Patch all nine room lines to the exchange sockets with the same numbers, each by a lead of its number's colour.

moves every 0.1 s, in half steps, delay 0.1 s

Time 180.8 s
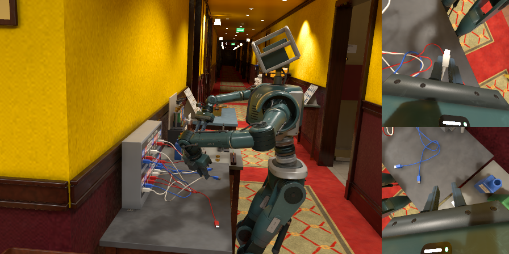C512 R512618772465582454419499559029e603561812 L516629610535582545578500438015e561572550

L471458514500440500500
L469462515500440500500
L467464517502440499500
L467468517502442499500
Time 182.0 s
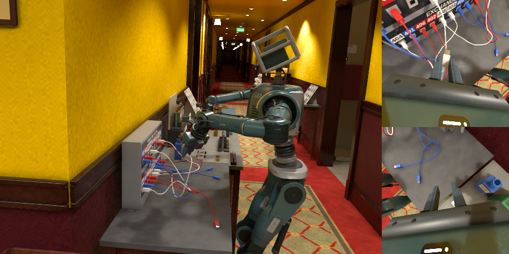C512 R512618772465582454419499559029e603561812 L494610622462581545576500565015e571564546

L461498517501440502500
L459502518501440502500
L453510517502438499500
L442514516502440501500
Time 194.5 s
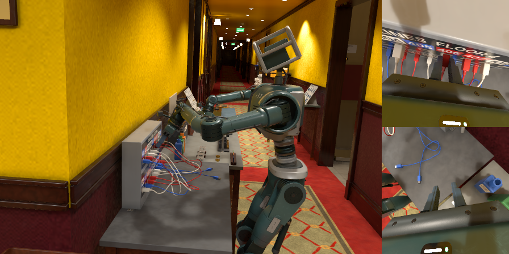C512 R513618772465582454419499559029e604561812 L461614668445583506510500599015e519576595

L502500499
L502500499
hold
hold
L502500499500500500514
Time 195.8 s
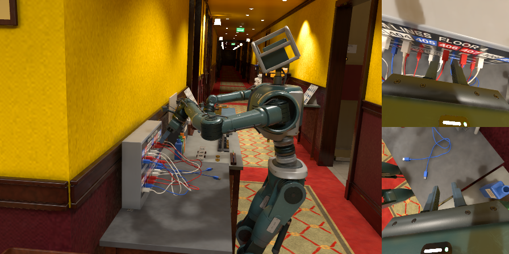C512 R519617767475582448410499543029e605561812 L467606666443582506510499599029e520573591

R574486446500440500500 L555484421500500494500
R573486449500440500500 L548508404500500492500
R572488447499442498500 L544522397498500492500
R567486448499442498500 L540528396498500492500
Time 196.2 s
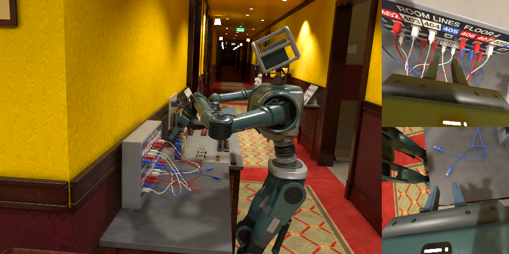C512 R535614755499582443400499499029e605561812 L479600650446584506510499599029e528570576

R555486450500440500500 L534530397500498492500
R539486448500442500500 L528528397500498494500
R526484445499442498500 L523528394498500492500
R510482445499442498500 L516528394498500492500
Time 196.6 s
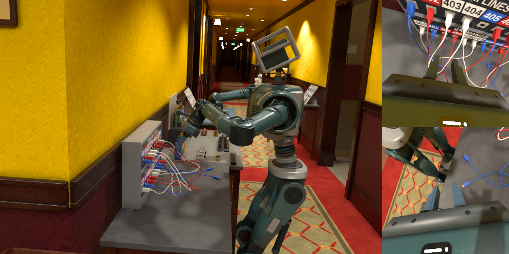C512 R547611743524582449411499455029e596559812 L486607627450587505510499600029e547570557

R491482444500442500500e381458468 L512528393500500494500
R474486445500440500500 L509530392500500494500
R465490449500442500500 L505530391500500492500
R463502456500442500500 L499528392498500492500
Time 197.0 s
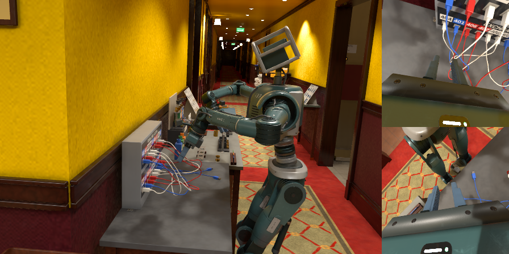C512 R546607731545583466440500420029e571552805 L489613603455589505510499599029e567565547

R464516466500442500500 L496528395498500494500
R467532478500442500500e420508435 L492530394498500494500
R470546488500442500500e432510436 L485528394498500492500
R472560495500442500500e445522443 L479528396500500492500
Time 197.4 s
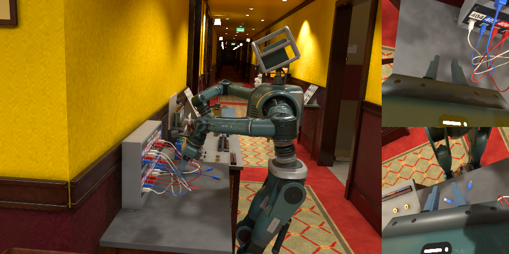C512 R538610723556583490481500402029e548552790 L488620579460591505510500599029e577561544

R472570504498442501500e454530446 L476528397500500494500
R472578510498442501500e461532449 L476524405498500494500
R472580512501440502500e465534447 L479520423e488510503
R472580512501440502500e469536448 L484514450499500496500e487508504
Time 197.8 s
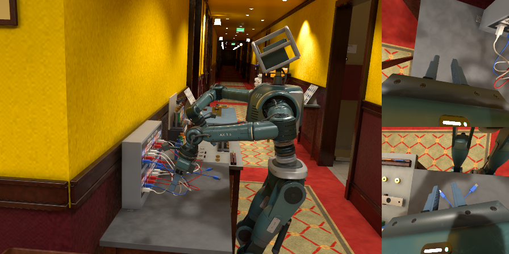C512 R532625723555582515526500403029e537558777 L483626557465594504510499599029e576562544

R472580510500442500500e476536451 L494506479e490504501
R474574509500446500500e480532456 Le498498501
R477558506499456502500
R485538504499472502500
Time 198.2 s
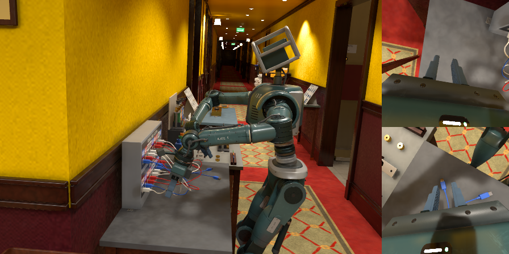C512 R526643726543582538565501424029e531566766 L481628550467594504510499599029e573563545

R494516502500488500500
R498504501
hold
hold
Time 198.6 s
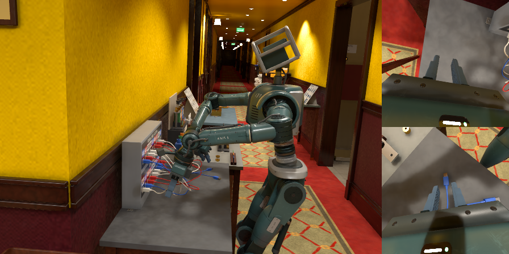C512 R523648727538582543575501433029e530569763 L481627550467594504510499599029e573563545

R506516507499506502500
R512532513499510502500
R515540517498510501500
R513542515499510502500
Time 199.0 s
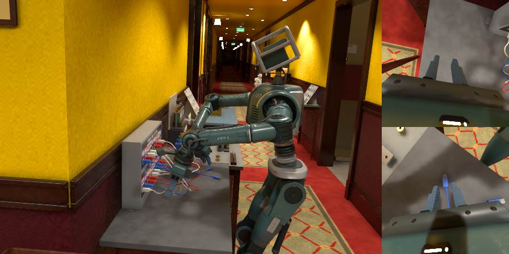C512 R525653729539583541571501430029e531571765 L481627550467594504510499599029e574563545

R512538513499508502500
R510532512
R507524509500502500500
R505516505
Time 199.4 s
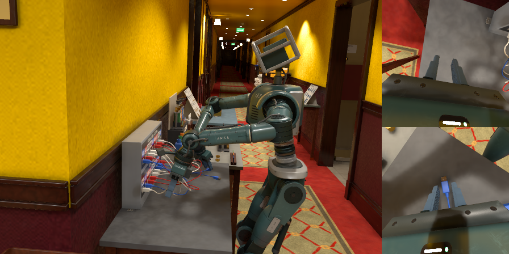C512 R528661732540583538568501426029e534576768 L481627550467594504510499599029e574563545

R502508501
hold
hold
R500500500500500500471
hold
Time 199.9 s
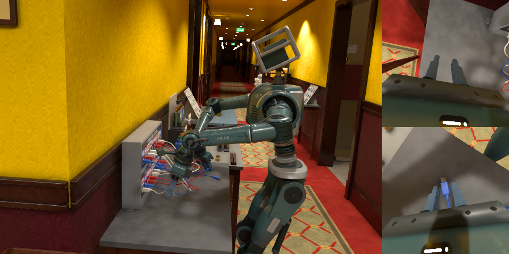C512 R528662732540583538568501426029e534577768 L481627550467594504510499599029e574563545

hold
hold
hold
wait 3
R497482497e496484499
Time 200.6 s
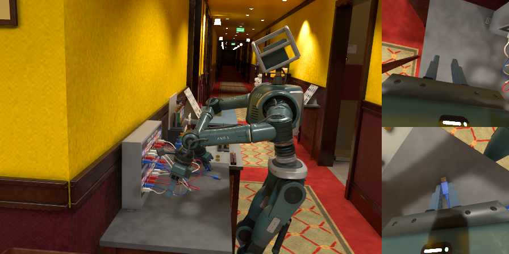C512 R528662732540583538568501426015e534577768 L481627550467594504510499599029e573563545

R494460493500502500500e494470502
R498442486500516500500
R503432482500532500500
R511434478499546498500
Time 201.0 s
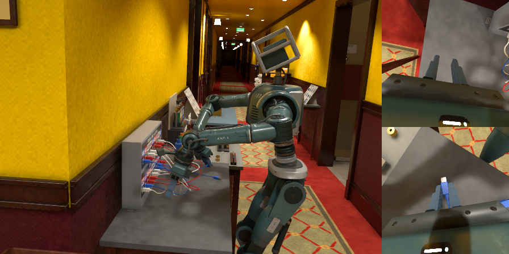C512 R527654730542584536564501423015e533572769 L481627550467594504510499599029e574563545

R516442475499556498500
R518450474501560498500e517484533
R516456475501560498500e520484534
R513460472499560498500e522486535
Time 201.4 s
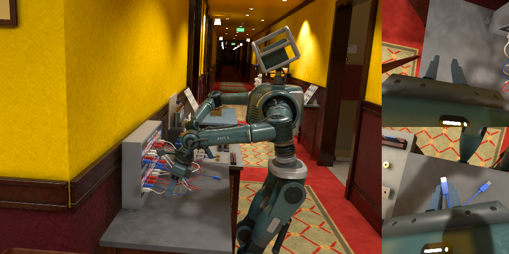C512 R531640724554583513522501403015e538566777 L481627550467594504510499599029e574563545

R510462468499560498500e521488532
R506462463499562498500e524486533
R501462460499560498500e520486526
R496462455500560500500e519488524
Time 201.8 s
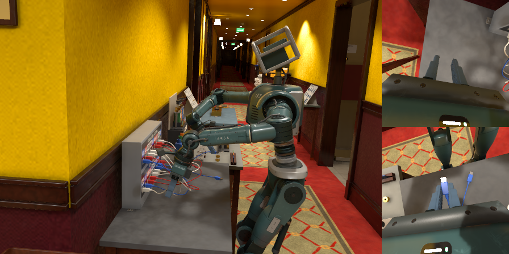C512 R533632718555583490482500402015e541564783 L481627550467594504510499599029e574563545

R493464452500560500500e518490522
R491466451498560501500e518486522
R488466449498562501500e515484519
R487466452500562500500e514484515
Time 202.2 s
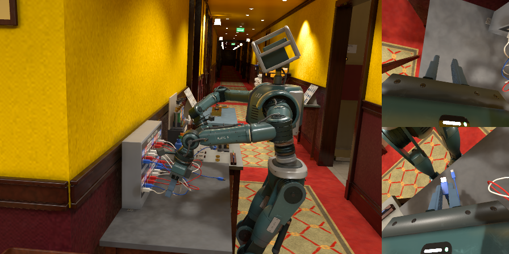C512 R531624707544583466440499420015e545561787 L481627550467594504510499599029e573563545

R485466452500560500500e511476511
R480470450498560499500e505474505
R476474451499560498500
R472474450500562500500
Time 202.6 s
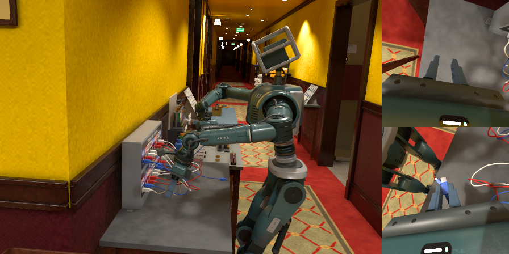C512 R527617696524582448410499456015e548556790 L481627550467594504510499599029e573563545

R467478449500560500500
R461482449500560500500e478450467
R456484448500562500500
R455484448499562498500
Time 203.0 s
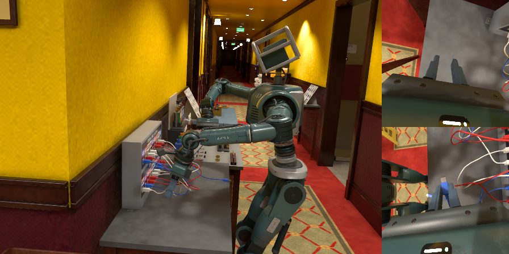C512 R520612685498582443400498501015e544547785 L481627550467594504510499599029e574563545

R453486449498562499500
R449488452498562501500
R449490452500562500500
R450492454500562500500
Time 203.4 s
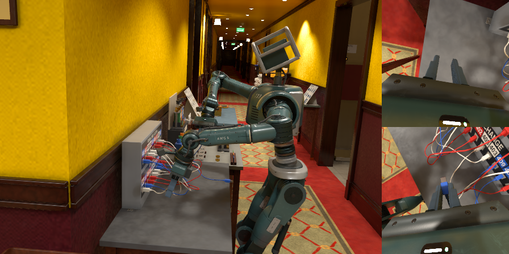C512 R508608672470581450414499551015e535537766 L481627550467594504510499599029e574563545

R448494456498564501500
R446498461498564501500
R447502465500562500500e477504411
R447508465499560498500e483506407
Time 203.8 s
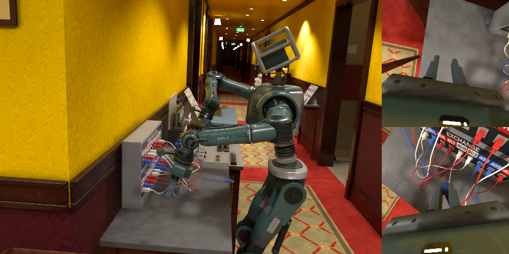C512 R498607664452581467442499582015e530538752 L481627550467594504510499599029e574563545

R443510468498560501500e487514408
R436512472498560501500e491524409
R431516476500558500500e497530407
R427516483500546500500e501530423
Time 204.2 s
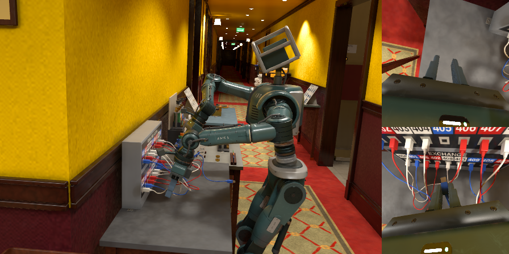C512 R485609657442581491485500599015e527541732 L481627550467594504510499599029e574563545

R429516491500530500500
R439512498500514500500
R455510502
R476506504499500502500
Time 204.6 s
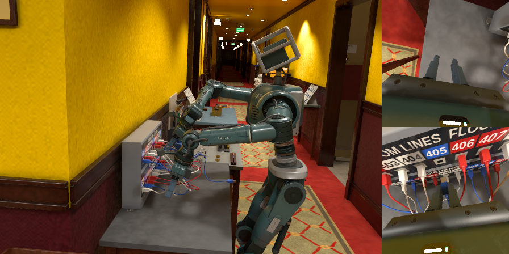C512 R470612654442581506510500599015e527548718 L481627550467594504510499599029e574563545

R492502502
R498500501500500500500
R500500500
hold
